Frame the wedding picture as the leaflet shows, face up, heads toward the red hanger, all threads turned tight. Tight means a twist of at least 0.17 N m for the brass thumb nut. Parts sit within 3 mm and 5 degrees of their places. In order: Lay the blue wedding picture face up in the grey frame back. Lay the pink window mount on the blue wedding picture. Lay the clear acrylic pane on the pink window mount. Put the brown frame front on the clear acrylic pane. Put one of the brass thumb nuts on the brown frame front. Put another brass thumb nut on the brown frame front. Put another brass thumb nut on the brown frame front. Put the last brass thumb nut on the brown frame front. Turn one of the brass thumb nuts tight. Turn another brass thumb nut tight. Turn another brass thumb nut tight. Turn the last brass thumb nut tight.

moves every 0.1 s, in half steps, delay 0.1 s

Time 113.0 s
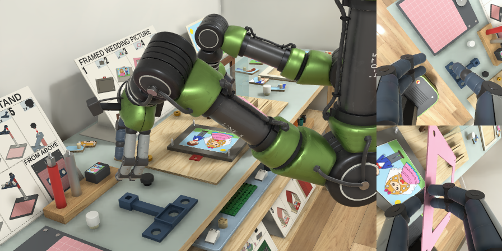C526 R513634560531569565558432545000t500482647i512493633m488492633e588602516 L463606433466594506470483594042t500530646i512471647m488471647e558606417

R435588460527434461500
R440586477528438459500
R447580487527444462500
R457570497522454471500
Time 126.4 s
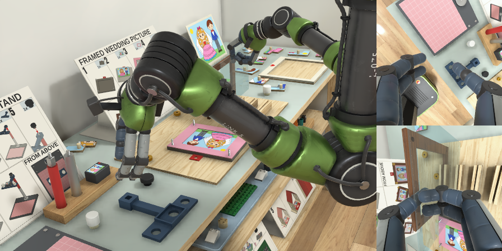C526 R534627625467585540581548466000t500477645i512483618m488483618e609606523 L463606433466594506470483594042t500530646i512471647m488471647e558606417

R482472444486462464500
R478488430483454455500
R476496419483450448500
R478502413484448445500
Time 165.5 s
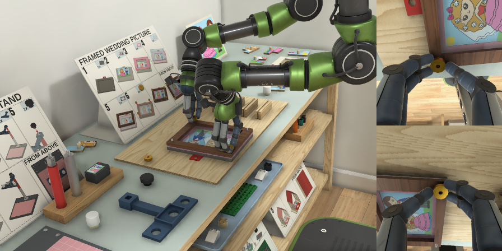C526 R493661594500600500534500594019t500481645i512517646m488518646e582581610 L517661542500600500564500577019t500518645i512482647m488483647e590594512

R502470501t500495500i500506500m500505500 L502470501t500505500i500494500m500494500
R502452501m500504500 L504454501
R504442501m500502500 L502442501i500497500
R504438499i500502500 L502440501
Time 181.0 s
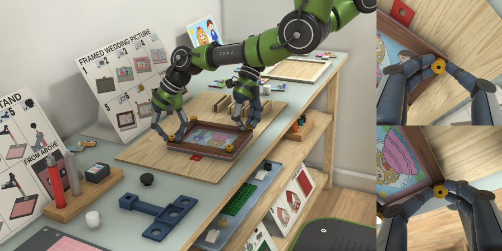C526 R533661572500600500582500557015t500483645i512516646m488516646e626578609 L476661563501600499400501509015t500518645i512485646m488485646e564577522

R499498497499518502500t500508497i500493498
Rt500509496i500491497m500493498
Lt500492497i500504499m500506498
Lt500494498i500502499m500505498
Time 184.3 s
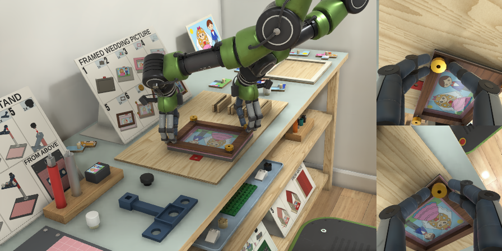C526 R533661572501600500552499415028t500477646i512522647m488522647e610575598 L477661564501600498515501599028t500523645i512478646m488478646e549574523

R500498500499360504500 L499498502501360504500
R500498500499372504500 L499498502503372505500
R498500499499390504500 L497498501502390507500
R498498499498428506500 L497498503503426505500
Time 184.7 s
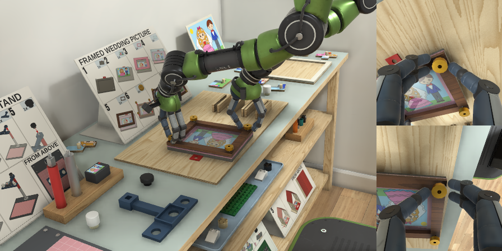C526 R534661572502600501597499476028t500477646i512522647m488522647e621578605 L477661563502600499441502580028t500523645i512478646m488478646e561577520

R498498499498462506500 L497498503503462505500
R500498500 L499498502
hold
hold
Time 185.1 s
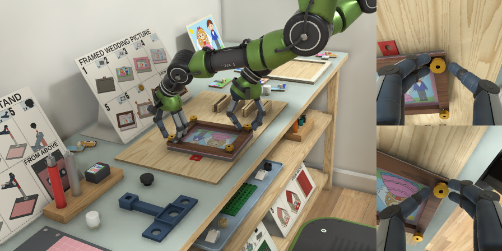C526 R533661572499600500600501500028t500477646i512522647m488522647e625578608 L476661564500600500423500564028t500523645i512478646m488478646e565577520

Rt500502500i500499500m500499500 Lt500499500
R504498501501502498500t500506500i500495500m500494500 L502496501t500495500i500504500m500504500
L503496499500502500500
R504498501499506497500t500505500i500495500m500494500 L503496499500506500500t500495500i500504500m500504500
R503500499499510497500t500503499i500498499m500498499 L503498499500512500500t500496500i500504500m500504500
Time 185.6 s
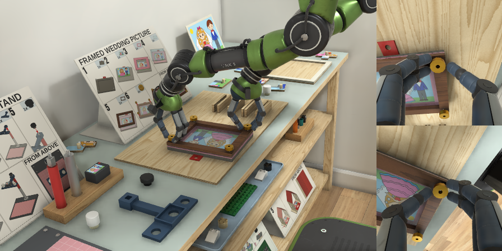C526 R533661572500600500600500500020t500481646i512518647m488518647e625578608 L476661564500600500423500564021t500519645i512481646m488481646e565577519

R502500501500528500500t500507497i500496498m500496498 L503498499498528499500t500498499i500501500m500501500
R502500501500550500500t500509496i500494497m500494497 L504498499498550499500t500495498i500503499m500503499
R504500501500582500500i500494498m500495498 L504498499500582500500t500491496i500506498m500506498
R504498501500610500500 L504498501501608498500t500490496i500507498
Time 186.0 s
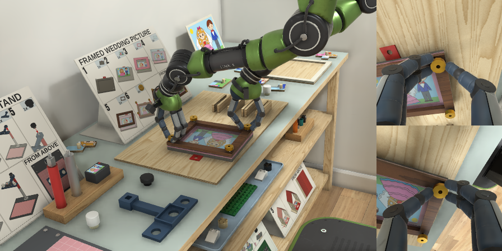C526 R533661572501600500598499481016t500483645i512517646m488516646e623578606 L476661563500600499437501577018t500518645i512483646m488483646e563577520

R502498501502630501500t500507498i500496499m500496499 L502498501503630499500t500489496m500507498
R502498501502642501500i500495499m500495499 L501496503502642501500t500490497i500506498
R502498501503646499500t500509497i500494498m500494498 L502496501502646501500
R503498499503648499500t500510496i500493498 L502496501502648501500
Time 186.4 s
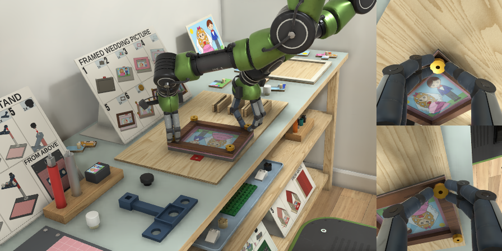C526 R534661573500600499561499421016t500483645i512517646m488516646e613576600 L477661564500600499504501600015t500516645i512484646m488483646e552575522

R503498499503648499500 L500496500503648499500
R503498499503648499500 L500496500501648498500
R503498499501648498500 L501496498501648498500
R503498499501650496500 L501496498499648497500
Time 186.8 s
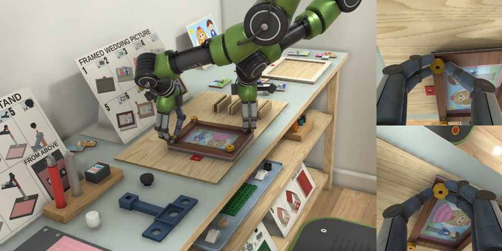C526 R534661573499600499481499402016t500483645i512517646m488516646e599571593 L477661564499600500577501564015t500516645i512484646m488483646e537569528

R503498499501650496500 L501496498498650499500
R501496498501650498500 L501496498498650499500
R501498498499648497500 L501496498498650499500
R501498498498648499500 L499496497497650501500
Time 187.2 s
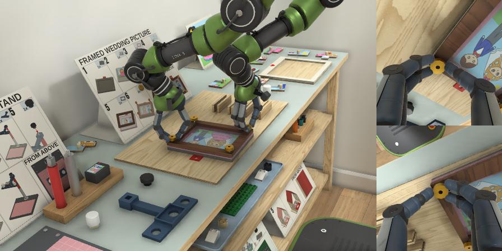C526 R534661572499600501414500449016t500483645i512517646m488516646e591568594 L477661563500600501599501484015t500517645i512484646m488484646e529563536

R501498498498650499500 L501498498497650501500
R501498498498650499500 L498498499497650501500
R501498498498650499500 L498498499497650503500
R500498500498650499500 L498498499497650503500
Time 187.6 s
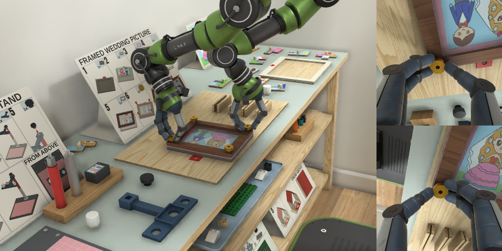C526 R534661572500600501405499531016t500483645i512516646m488515646e594570600 L477661563501600501553501415015t500516645i512484646m488483646e535565539

R498498499497650501500 L500498500499650504500
R498498499497650501500 L499498502499650504500
R498498499497650503500 L499498502499650504500
R498498499497650503500 L499498502499650504500
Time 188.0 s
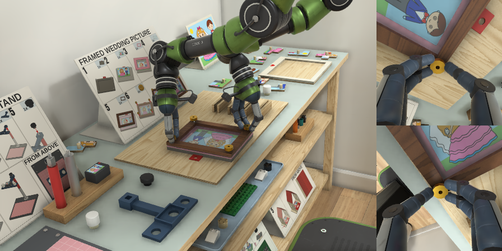C526 R534661572501600502460499592016t500483645i512516646m488516646e607575605 L476661563502600501472501404015t500516645i512484646m488484646e548572534

R500498500497652503500 L499498502501652504500
R500498500499650504500 L501498503501650504500
R500498500499638504500 L501498503501640504500
R500498500499624504500 L501498503503624505500
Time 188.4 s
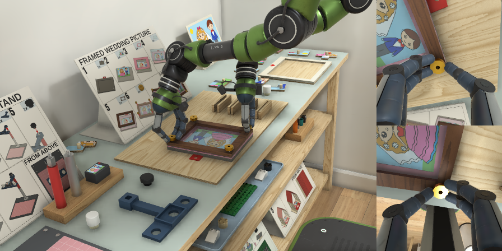C526 R534661572502600502533498594016t500483645i512516646m488516646e618577607 L476661563503600500414502448015t500516645i512484646m488484646e558576527

R498498499498608506500 L499498502503608505500
R498498499498576506500 L500496500502576507500
hold
R499498497499516504500t500507498i500494498m500495499 L500498500
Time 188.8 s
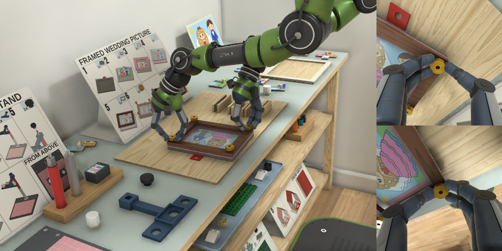C526 R534661572502600500585499553016t500484644i512517646m488516646e625578608 L476661563501600499401501513015t500516645i512484646m488483646e565577521

Rt500505499i500495499m500496499
R501498498 L500498500502502501500
Rt500506498i500493498m500494498
Rt500508497i500492497m500493498
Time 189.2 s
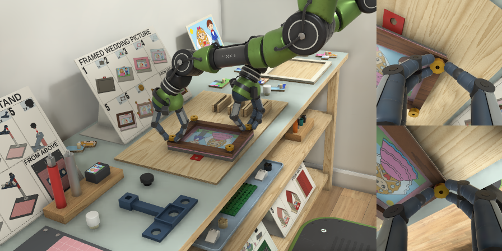C526 R533661572501600500587500550016t500484645i512518647m488517646e626578608 L476661563500600500401500517015t500516645i512484646m488483646e565577521

Ri500491497
R501498498500498500500t500505499i500495499m500496499 Lt500495498i500503499m500505498
R502498501500496500500t500501500i500499500m500499500 L504498501500496500500t500499500i500501500m500501500
R504496501500484500500t500498500i500502500m500502500 L506496502500484500500t500502500i500499500m500499500
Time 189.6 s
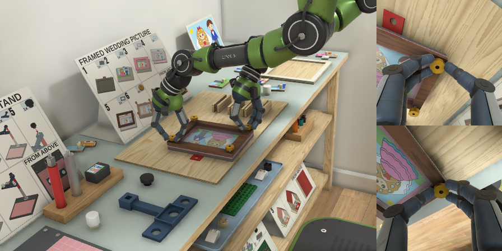C526 R533661572501600500586499551017t500483645i512518647m488517646e625578608 L476661563500600500401500516016t500516645i512483646m488483646e565577521

R504496501500464500500t500497500i500503500m500503500 L506496502500464500500t500503500i500498500m500497500
R504496501500440500500t500496500i500504500m500504500 L504496501500440500500t500503500i500496500m500496500
R504496499500414500500i500504500m500504500 L502496501498414499500t500503500i500496500
R503498499497394501500t500497500i500502500 L501496498498394499500i500498500
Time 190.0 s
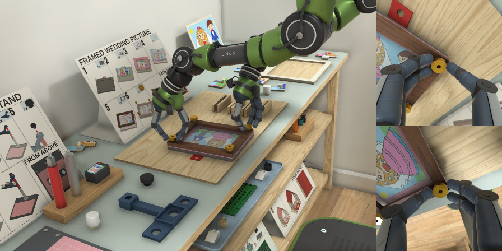C526 R534661572501600501568498573025t500479645i512522647m488521647e624578608 L477661563501600500401501488024t500521645i512480646m488479646e563577522

R501498498497376501500 L500496500497376501500
R499498497497364501500t500498500 L501498498497364501500t500501500i500499500
R501498498498356499500 L501498498497356501500t500501500m500499500
R503498499498352499500 L501498498497352501500t500501500
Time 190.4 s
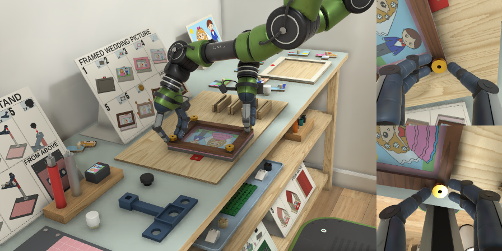C526 R534661572500600501512499599028t500477645i512522647m488522647e618577607 L477661563501600501428501431026t500522645i512479646m488479647e557575528

R502498501498350499500 L502496501498352499500t500501500i500499500
R504496501499350497500 L504496499498350499500t500501500
R504496501499352497500 L504496499499350497500
R504496501501352498500 L504496499499350497500
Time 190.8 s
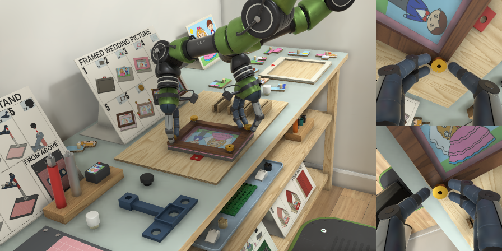C526 R534661572499600500426500567028t500477645i512522647m488522647e600573603 L477661563499600500515501401028t500523645i512478646m488478647e541568538

R504498501501352498500 L504496499499352497500
R503498503503350499500 L504494501501352498500
R503498503503350499500 L506496502501352496500
R503498503503350499500 L504496501503350497500
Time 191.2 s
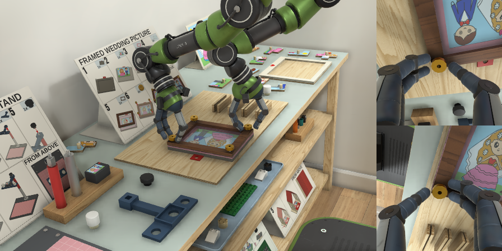C526 R534661572500600498401500488028t500477645i512522647m488522647e591568597 L477661563498600499584501445028t500523645i512478646m488478647e530563539

R501498503504350501500 L504496501503350499500
R501498503504350501500 L503496503503350499500
R501498503502352501500 L503496503503350499500
R501496503502352501500 L503496503503350499500
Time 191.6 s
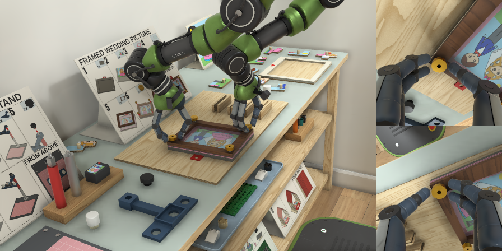C526 R534661572501600499443499418028t500477645i512522647m488522647e595569593 L477661563499600498596501527028t500523645i512478646m488478647e533566532

R501498503501352503500 L503498503502350501500
R501498503501350503500 L501498504504350501500
R501498503501350503500 L501498503503350503500
R502498501501350503500 L501496503503350503500
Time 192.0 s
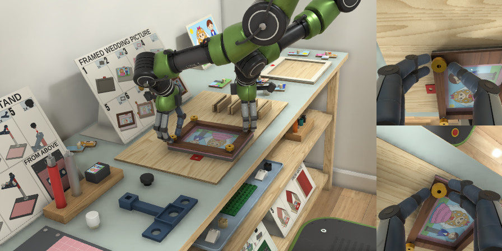C526 R534661573502600499524499403028t500477645i512522647m488522647e607574597 L477661564500600498543501590028t500523645i512478646m488478647e546573524

R500498500499350504500 L499498502501350503500
R500498500499352504500 L499498502501352503500
R500500500499362504500 L499498502503362503500
R500500500498374506500 L499500502503374505500
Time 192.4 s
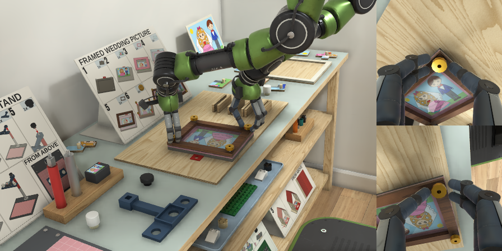C526 R534661573503600501588498453028t500477645i512522647m488522647e620577604 L477661563502600498462503593028t500523645i512478646m488478647e559577521

R498500499496394505500 L497500501503394505500
R498500499496430505500 L497500503503430505500
hold
hold
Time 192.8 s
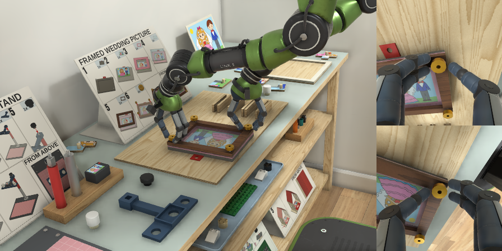C526 R534661573501600500600499497028t500477645i512522647m488522647e624578607 L476661564501600500425501566028t500523645i512478646m488478647e564577520

L502498501
hold
Rt500501500i500498500m500498500 L502498501499500502500t500498500i500501500m500502500
Rt500505500i500495500m500495500 L502498501t500495500i500504500m500505500
R502498501i500495500 L503498499497502501500
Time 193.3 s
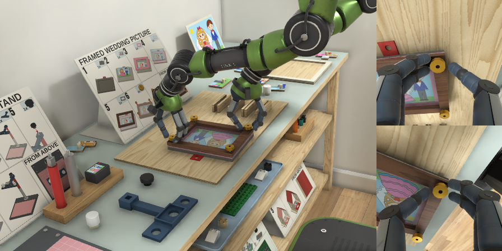C526 R534661572500600500600500500027t500477645i512522647m488521647e625578608 L476661564500600500423500564027t500523645i512478646m488478647e565577520

R502498501502504501500t500505500i500495500m500495500 L504496499497504501500t500495500i500504500m500505500
R502498501502508501500t500501500i500498500m500499500 L503496499498508499500t500496500i500504500m500504500
R502498501502522501500t500505498i500496498m500497499 L502498501500522500500t500497499i500501500m500502499
R502498501500542500500t500507497i500494497m500495498 L502498501500542500500t500493497i500504499m500504498
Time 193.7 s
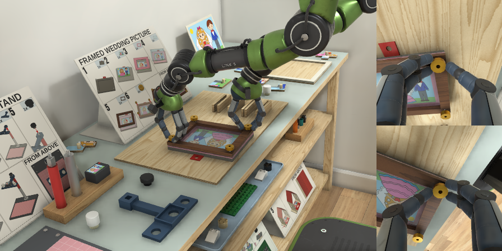C526 R534661573500600500600500497019t500481646i512518647m488517647e625578607 L477661564500600499425500566019t500518646i512482646m488483647e565577520

R502500501500572500500i500494498 L504498501500572500500t500490495i500507497m500507497
R502498501500598500500t500507498m500495499 L504498499500598500500m500506498
R502498501502620501500t500507498 L502498501500620500500t500493498i500505499
R502498501501634503500t500508497i500494498m500494498 L502496501503634499500m500504499
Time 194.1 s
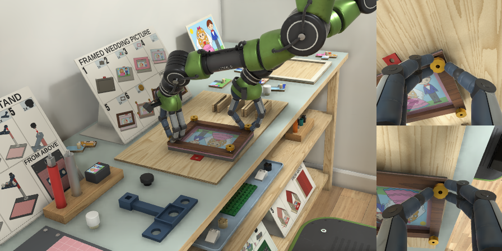C526 R534661573501600500590499457016t500483645i512516646m488516646e620577604 L477661564500600498458502591016t500517644i512483646m488484646e560577520

R500498500502644501500t500509497i500493498 L502496501503644499500t500493498i500505499m500505499
R502498501502648501500m500494498 L500496500503648499500t500491497i500507498m500506498
R503498499502648501500 L500498500501648498500m500508497
R503498499503648499500i500493498 L500496500501648498500
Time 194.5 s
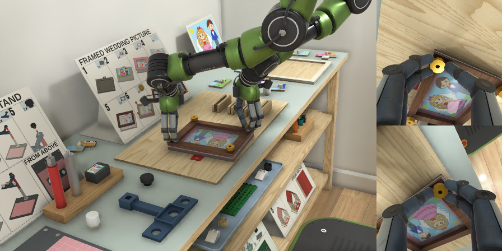C526 R534661573500600499531499405016t500483645i512516646m488515646e608574597 L477661564499600499537501593016t500517645i512483646m488484646e546573524

R503498499501648498500 L500496500499648497500m500507498
R503498499499648497500 L501496498499648497500
R503498499499648497500 L501496498499648497500
R503498499499648497500 L501496498498650499500
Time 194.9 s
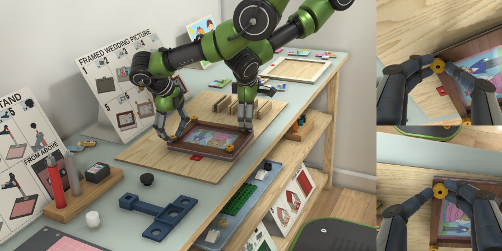C526 R534661573499600500450499414016t500483645i512516646m488515646e595569593 L477661563499600500594501534015t500517645i512484646m488484646e533566531

R503498499499650497500 L501496498498650499500
R503498499499650497500 L500496500496650499500
R501498498498650499500 L500496500496650499500
R501498498498650499500 L500498500496650501500
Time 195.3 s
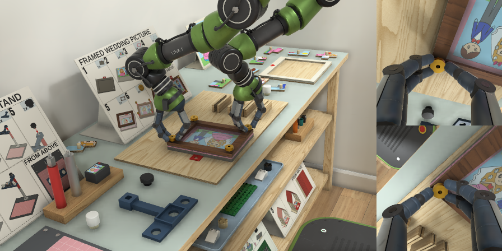C526 R534661572499600501402499480016t500483645i512516646m488515646e591568596 L477661563500600501588501452015t500517645i512484646m488485646e530563538

R501498498497650501500 L500498500497650501500
R501498498496650501500 L501498498497650501500
R499498497496650501500 L500498500497650501500
R498498499496650501500 L502498501497650503500
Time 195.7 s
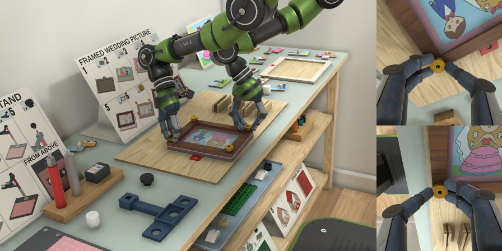C526 R534662572500600502420499561016t500483645i512516646m488515646e599572602 L477661563501600501522501403016t500517645i512484646m488484646e540568538

R498498499497650501500 L502498501497650503500
R498498499497650503500 L502498501499650504500
R498498499499650504500 L502498501499650504500
R497498501499650504500 L502498501499650504500
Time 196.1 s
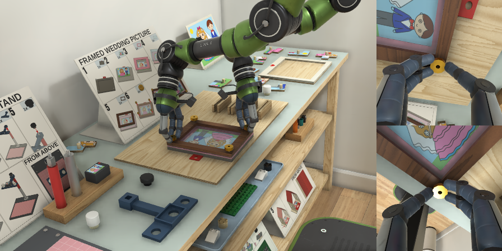C526 R534662572501600502482498598016t500483645i512515646m488515646e610576606 L476661563501600500451501413016t500517645i512484646m488484646e550573533

R497498501499642504500 L502498501499644504500
R498498499498628506500 L502498501501628504500
R498498499498612506500 L500498500501614504500
R499498497498590506500 L500498500501590504500
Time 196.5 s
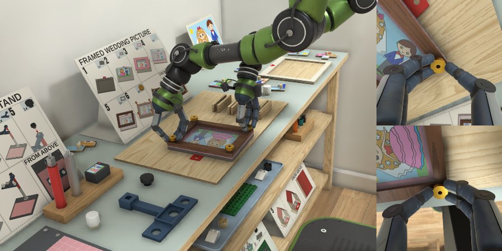C526 R534662572502600502566498575016t500483645i512515646m488516646e624578608 L476661564501600499401501484016t500517645i512484646m488485646e563577523

R499498497499556504500 L499498497501556504500
hold
R501498498499508502500m500492498 Li500507497
L500498500t500492497i500506497m500505498
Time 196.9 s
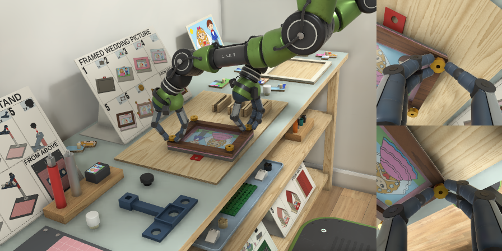C526 R533662572500600501586499551016t500483645i512516646m488516646e625578608 L476661563500600499401500516015t500517645i512484646m488485646e565577521

Lt500494498i500505498m500503499
Rt500507498i500494498m500494498 Lt500495498i500504498
R503498499500496500500t500503499i500498499m500498499 L503498499502498501500t500498500i500502500m500502500
R503498499500492500500t500499500i500501500m500501500 L504496499500490500500t500501500i500500501m500500499
R503496499500474500500t500498500i500502500m500502500 L504496499500472500500t500502500i500499500m500499500
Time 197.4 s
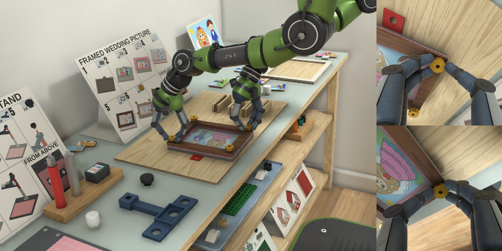C526 R533661572500600501586500552017t500483645i512517647m488517647e626578609 L476661563499600499401500515017t500517645i512483646m488484647e565577521

R504494501500452500500t500497500i500503500m500503500 L504494499500452500500t500503500i500497500m500497500
R504494501500424500500t500496500i500503500m500504500 L503494499500424500500t500503499i500496499m500496500
R503496499500400500500i500503500 L503496499500400500500i500497500
R503498499498380499500 L500496500499380502500t500502500
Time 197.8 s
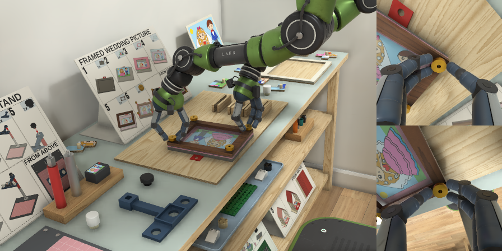C526 R534661572500600501567499574024t500479645i512520647m488520647e623578608 L477661563500600500401500486024t500521645i512480646m488481646e563577523

R501498498498366499500t500499500m500502500 L500498500499366502500m500498500
R501498498498358499500t500499500 L500496500499358502500i500499500
R501498498498354499500 L501496498497354501500
R503496499498352499500t500499500 L503496499498352499500t500501500i500499500m500499500
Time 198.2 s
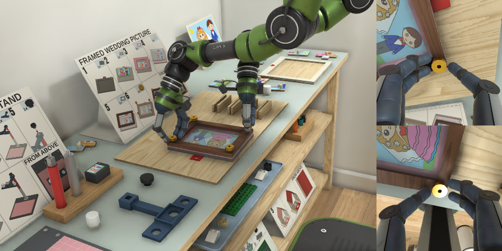C526 R534661572499600501498499600027t500477645i512522647m488522647e612576606 L477661563499600501438500422027t500523645i512479646m488479646e552574531

R504498501499350497500 L504496499498352499500
R504498501501350498500 L504496499499352497500
R504498501501350496500 L504496499501352498500
R504496501503352497500 L504496499501352498500
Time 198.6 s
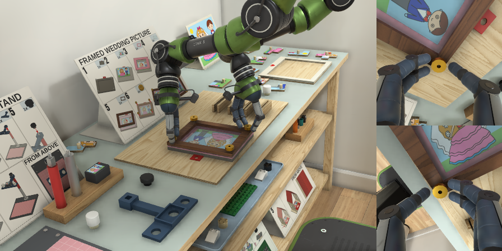C526 R534661572498600500424499565028t500477645i512522647m488522647e598572602 L477661563498600500517500402028t500524645i512478646m488478646e539567538

R503496503503352497500 L504496501501352498500
R503496503503352499500 L504496501501350498500
R503498503503350499500 L504496501501350498500
R503498503503350499500 L504496501503350499500
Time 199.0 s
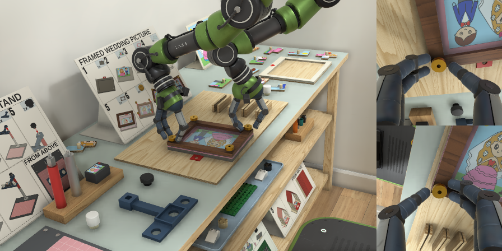C526 R534661572499600499401499486028t500477645i512522647m488522647e591568596 L477661563498600499585501448028t500524645i512478646m488478646e530563538

R501498503504350499500 L506496502503352499500
R501498503504352501500 L503496503504352499500
R501498503504352501500 L503496503504352501500
R501498503502352501500 L501498503504350501500
